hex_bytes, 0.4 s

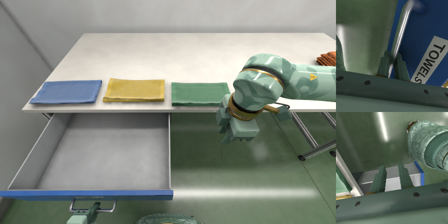R 169 375 203, 0 100 0, 2 0 -100, 26. L -267 638 40, 1 74 68, -1 -68 74, 12. Base. Head 0 52. Camera 1320, 0 79 62, 100 0 0

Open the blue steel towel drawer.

800800800800800800C327FF7B17B97EF806800B61800800800800800
